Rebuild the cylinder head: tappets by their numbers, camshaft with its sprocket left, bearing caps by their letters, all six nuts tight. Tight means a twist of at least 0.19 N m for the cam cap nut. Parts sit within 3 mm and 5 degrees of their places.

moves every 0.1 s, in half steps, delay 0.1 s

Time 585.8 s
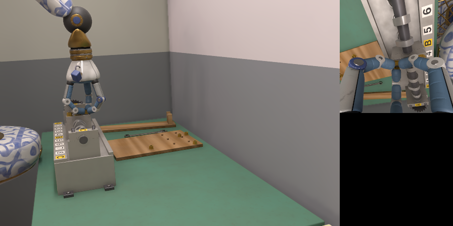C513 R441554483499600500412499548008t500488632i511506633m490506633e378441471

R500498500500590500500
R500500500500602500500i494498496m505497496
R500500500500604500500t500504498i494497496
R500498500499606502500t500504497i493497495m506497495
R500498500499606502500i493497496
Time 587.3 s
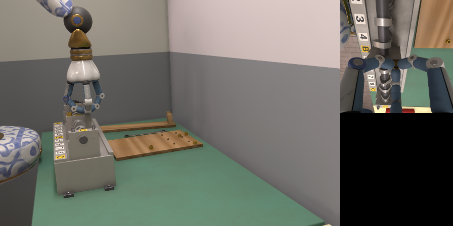C513 R441554482499600500597501476008t500488633i510505632m490505632e379441472

R502498501500606500500
R501498503500604500500
R501498503501604498500
R502498501501606498500
R502498501500606500500
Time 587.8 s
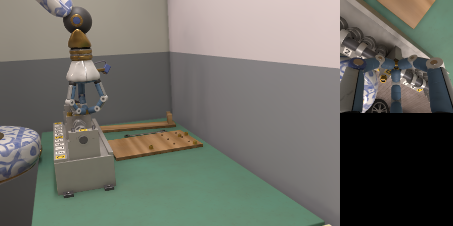C513 R441554483499600500533501406008t500488632i510506632m489505633e378441472

R502498501499606502500
R502498501500606500500
R502498501498606499500
R502498501500604500500
R502498501500598500500t500503498i496498497m505498497
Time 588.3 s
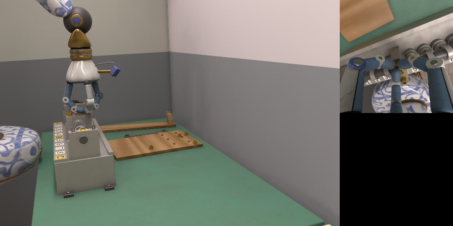C513 R441554483499600500438499422008t500488632i510506632m490506633e378441472

R502498501500566500500t500501499i499499499m502499499
R502498501500528500500t500499500i500500499m499500500
R503498499500496500500t500498500i501500500
R501498498500470500500t500497500i501501499m498500499
R500500500500436500500t500497500i502501500m498500499
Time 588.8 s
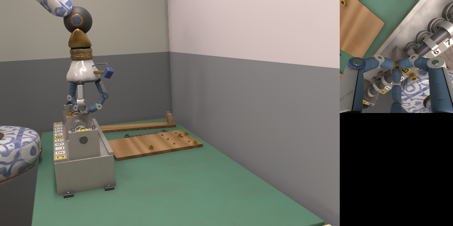C513 R441554483499600500415500447011t500487632i512507633m488507633e378441472

R500500500500406500500t500497500i502501500m498501499
R500500500500396500500
R500498500500394500500
R500498500500392500500
R500500500500392500500
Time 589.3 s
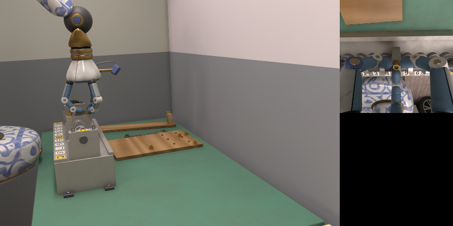C513 R441553483499600500489500401017t500484632i514508633m486508632e378441472

R500500500500394500500
R500500500500394500500
R500500500500394500500
R500500500500394500500m500501500
R500500500500392500500
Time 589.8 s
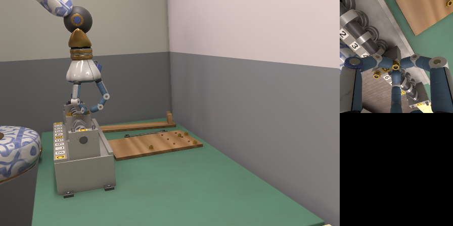C513 R441554483499600500578500438017t500484632i514508633m486508632e378441472

R500500500500394500500
R500500500500394500500
R500500500500392500500
R500500500500392500500
R500498500499394502500
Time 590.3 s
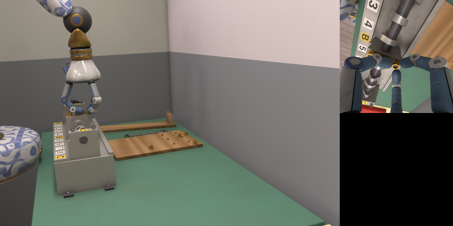C513 R441554483500600500594500534017t500483632i514508633m486509632e378441472

R500498500499394502500
R500500500500394500500
R500500500500392500500
R500500500500398500500t500502500i497499500m502498500
R500500500500424500500t500505500i496498500m504497500
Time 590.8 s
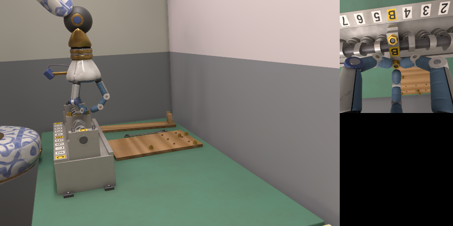C513 R441553483499600500521500598017t500483632i514508633m486509632e378441471

R500500500500452500500i496498500
R500500500500476500500t500504500i500499500m504498500
Rt500499500m504498500
R500500500m502499500
Rt500502499i496497498m502499498
R500500500500504500500t500505497i494496496m503498496
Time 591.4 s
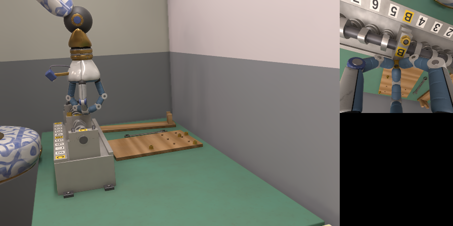C513 R441554483499600500489500599010t500486633i512507633m490506633e379441471

R500500500500516500500
R500500500500534500500t500504498i495497497
R500500500500566500500m503498498
R500500500500594500500
R500500500500606500500i494497497m504497498
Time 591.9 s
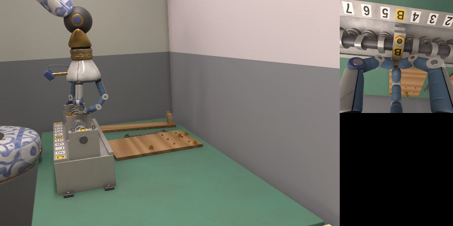C513 R441554483499600500518500598008t500487632i511506632m491505632e379441471

R500500500500608500500i494497496m505497497
R500500500500608500500t500505497
R500500500500608500500i494497496
R500500500500610500500
R499500502500608500500
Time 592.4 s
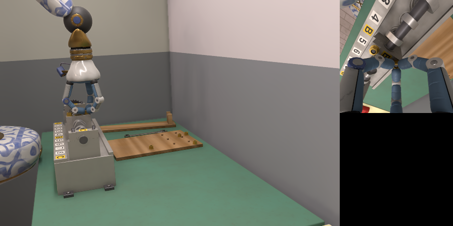C513 R441554482499600500593501536008t500488632i510506632m491505632e378441472

R499500502500608500500
R502500501500608500500
R502500501500608500500
R501500503500608500500
R501498503500610500500
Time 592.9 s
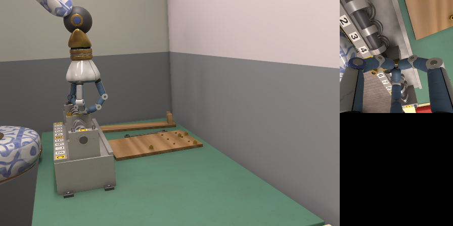C513 R441554482499600500579501439007t500488632i510506632m490505632e378441472

R502498501500608500500m506496496
R502500501498608499500
R502500501498608499500
R502500501500610500500
R502500501500608500500
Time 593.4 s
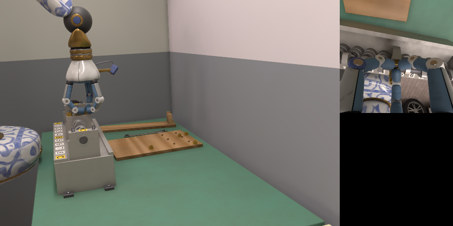C513 R441554482499600500488500401007t500488632i510506632m490506632e378441472

R502500501500608500500
R502498501500602500500t500503498i496497497m504497496
R502498501500570500500t500501499i499499499m502499499
R502500501498530499500t500499500i501500500m499500500
R502500501498496499500t500498500i501500500m499500500
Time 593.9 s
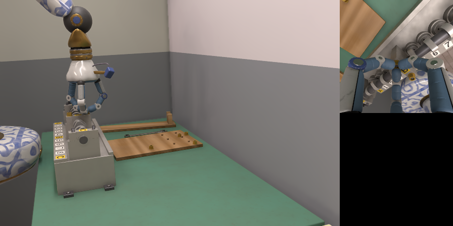C513 R441554483499600501414499448008t500488632i510507633m490506632e378441472

R502500501500470500500t500498500i501501500m498500500
R502500501500438500500t500497500i502501500m498501500
R500500500500410500500i502501499m497501499
R500500500500400500500
R501498498500398500500
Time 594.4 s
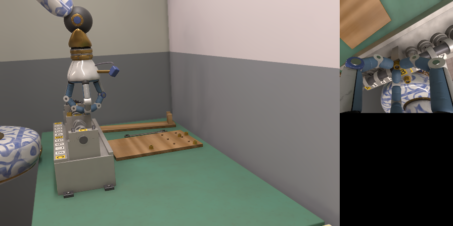C513 R441554483499600500442499419014t500485632i513508633m487507633e378441472

R501498498500398500500t500499500i501500500m499501500
R500500500500398500500
R500500500500396500500m500500501
R500500500500396500500t500499501
R500500500499398502500
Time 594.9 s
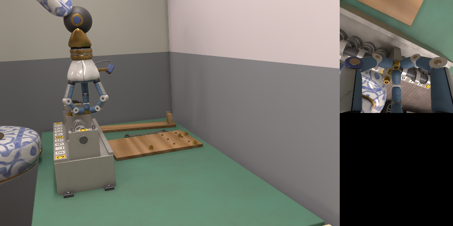C513 R441553483500600500534500406017t500484632i514508632m485508632e378441472

R500500500499398502500
R500500500502398501500
R500500500502398501500
R500500500500398500500
R500500500500398500500
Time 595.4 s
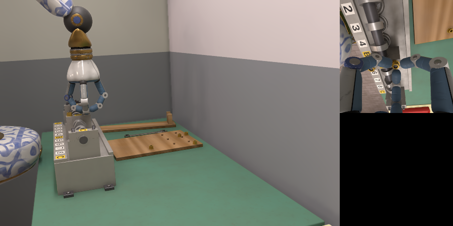C513 R441554483499600500597501476017t500483633i514508632m486508633e378441472

R500498500500398500500
R500500500500404500500t500503500i498499501m503499500
R500500500500426500500t500505500i496498501m505497500
R500500500500454500500t500505500i496497500
R500500500500478500500t500500499i495497500m505497500
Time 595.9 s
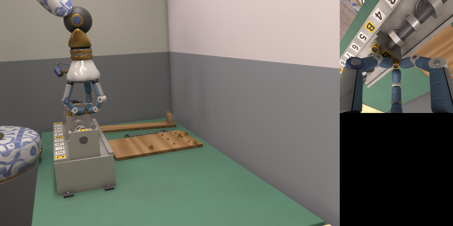C513 R441554483499600500580500560013t500485633i512508633m488507633e378441472

Rt500499499i495497499m501500499
Rt500503499i498498498m503499498
Rt500506498i496497496m505497496
R501500498500502500500t500507496i494496494m507496494
R500500500500512500500t500508495i490494492m511494492
